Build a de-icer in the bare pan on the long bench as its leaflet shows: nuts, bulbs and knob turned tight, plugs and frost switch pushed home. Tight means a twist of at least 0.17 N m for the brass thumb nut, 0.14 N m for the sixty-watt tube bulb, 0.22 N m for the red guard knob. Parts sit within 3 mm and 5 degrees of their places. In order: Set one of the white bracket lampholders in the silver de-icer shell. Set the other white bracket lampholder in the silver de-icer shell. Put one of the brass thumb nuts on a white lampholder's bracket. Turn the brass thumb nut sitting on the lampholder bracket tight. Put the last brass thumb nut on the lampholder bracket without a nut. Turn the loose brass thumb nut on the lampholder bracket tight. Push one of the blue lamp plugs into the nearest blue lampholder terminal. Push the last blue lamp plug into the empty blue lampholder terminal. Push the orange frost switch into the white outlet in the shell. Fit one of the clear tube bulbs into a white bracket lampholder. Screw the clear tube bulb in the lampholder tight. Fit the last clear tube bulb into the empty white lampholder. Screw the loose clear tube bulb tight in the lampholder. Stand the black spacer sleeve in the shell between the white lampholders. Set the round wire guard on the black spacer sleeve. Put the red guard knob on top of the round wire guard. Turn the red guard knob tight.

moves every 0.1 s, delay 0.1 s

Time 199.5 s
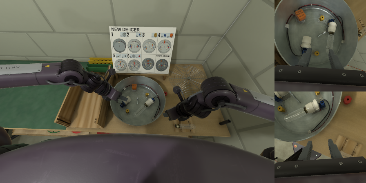C560 R548636297482596521588506547043e630569260 L486632319549586513570470435046e387545283

R510500496500490500500e505504479 L511502497498501499500
R513500494501487500500e506498473 L515504496498501499500
R517500493501483500500e510485470 L518505495498502499500
R519500493501481500500 L520505495497502499500
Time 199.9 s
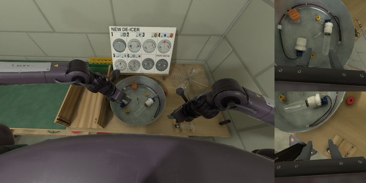C560 R554636295478596517576506564043e634566249 L493634317551586510568467434046e392545288

R519500493501481501500 L520505496497502499500
R523500491501476502500 L522508496497502499500
R533499488503467503500 L525514495496502498500
R537499487505463504500 L524520494496503498500
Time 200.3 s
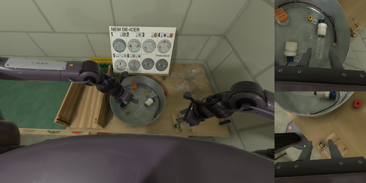C560 R565637292470595509545505589043e636545236 L503638316552585503565462434046e400548297

R534499487505466504500 L516525495497502499500
R527499490504473504500 L508527497498502499500
R517499493503482503500 L501525498e508512505
R508500495502490501500 L498519499499500499500e505507503
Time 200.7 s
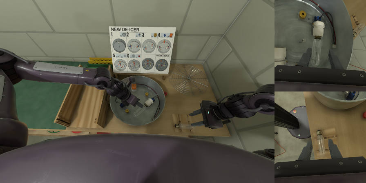C560 R577637288463593501506501600043e633532231 L508650315553585498563459434046e406555302

L498512499e504506502
L499507499
hold
hold
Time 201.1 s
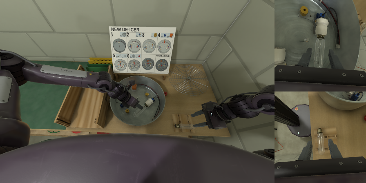C560 R578637287463593501502500600043e633531230 L508654315554584497563458434046e407557302

L499499499
R499499499
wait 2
R498499499 L498499499
hold
R498499499 L498500499
hold
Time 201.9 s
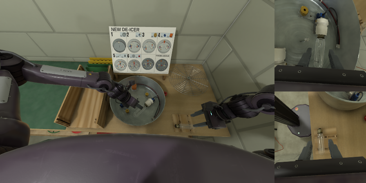C560 R578636287463593501502500600043e634531230 L507654315554584498563458434046e407556302

hold
L507511499497501497497
L514521499495501494496
L515522499492500492500
L512517499490499491500
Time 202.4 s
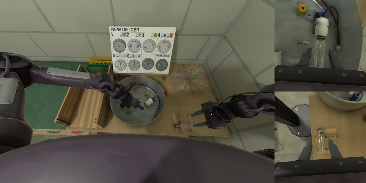C560 R578636288463593501502500600043e634531231 L512660315559581492559451436043e410563303

L507510498489500490500
L502503497490500489500
L500500498492500491500
L499500499495500495486
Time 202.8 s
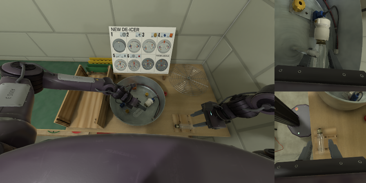C560 R578636287463593501502500600043e633531230 L515664314570569480551433446042e411570302

L499499499498500498500
L499500499
hold
L499500499501500501500
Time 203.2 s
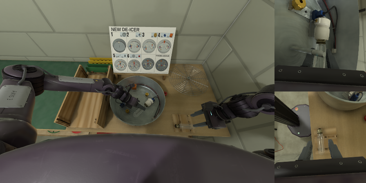C560 R578636287463593501502500600043e633531230 L515664314572566478549430448031e411570301

L499500499509500508500
L499501500518500517500
L498501500522500520500
L498501500522500520500
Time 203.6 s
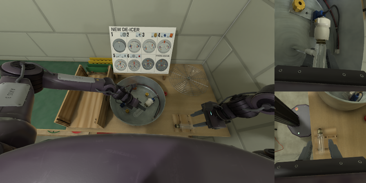C560 R578636287463593501502500600043e634531231 L515664315559580492559449437031e414565305

L498501500522500521500e533485518
L498501500522501521500
L498501500521501521500
L498501500521500521500
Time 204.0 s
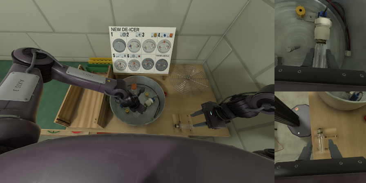C560 R578637288463593501502500600043e633532231 L514664315531593522569494428031e431560312

L497501501522501520500
L498501501520501519500
L499500500512501512500
hold
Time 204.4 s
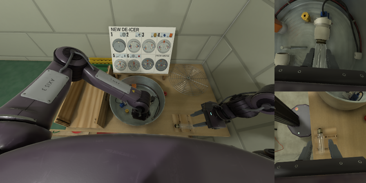C560 R577637288463593501502500600043e633532231 L513664316504587550564536432031e455565313

hold
L499500499500500499500
hold
hold
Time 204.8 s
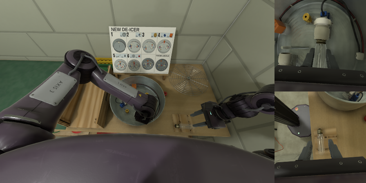C560 R577636288463593501502500600043e633532231 L513664316504586551564537433031e455565313

L499500499500500500511
hold
hold
hold
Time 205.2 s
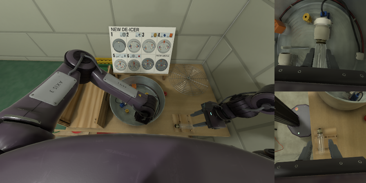C560 R578636288463593501502500600043e633532231 L513664316504586551564537432040e455565313

hold
hold
L499500499498500498500
L499501498488500489500
L499501497478500480500
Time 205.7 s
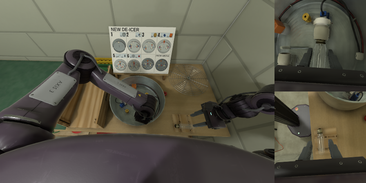C560 R577637288463593501502500600043e633532231 L513665315506588547565532431042e447564314

R497499499500500500500 L500499498473500474500
L501497498472500472500
L502496498472500472500
L503497498473501473500
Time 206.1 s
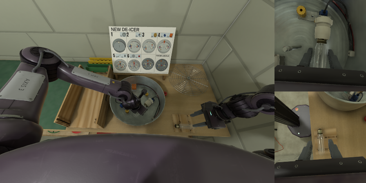C560 R578636287462593501502500600043e634531230 L514665315540591511568478430042e419563307

L502497498473501473500
L500497498474500474487
L499498499484500484500
L498499499
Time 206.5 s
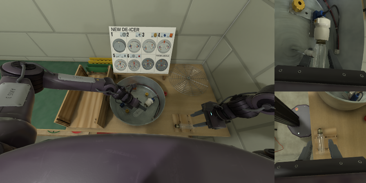C560 R578637287462593501502500600043e633531230 L514664314571568479550431447042e411570301

L499499499499500499500
hold
hold
L499500499502500501500
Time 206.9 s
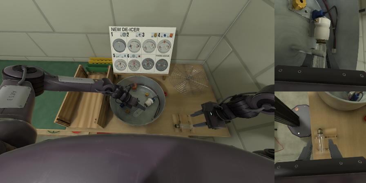C560 R578637287462593501502500600043e633531230 L515664314572566478549429449031e410571301

L499501499510500509497
L499501500518500517500
L499501500521500520500e517481514
L499501500522501520500
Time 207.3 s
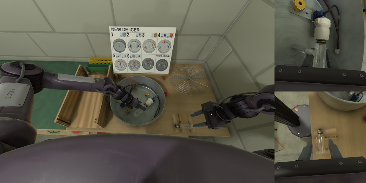C560 R578637287462593501502500600043e634531231 L515664315559580492560450438031e414565305

L499501500522501520500
L498501500521500520500
L498501500521500520500
L498501500522501521500
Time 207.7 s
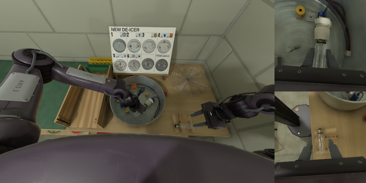C560 R578637287462593501502500600043e633532231 L514665315531593522569494428031e431561312

L498501500522501521500
L498501501520501519500
L499500500512501511500
hold
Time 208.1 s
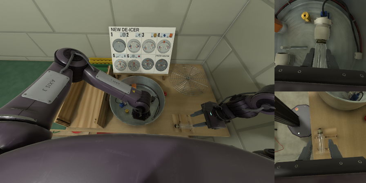C560 R577637287462593501502500600043e633532231 L513664316504586550564536432030e454566313

hold
hold
L500500499500500500511
hold
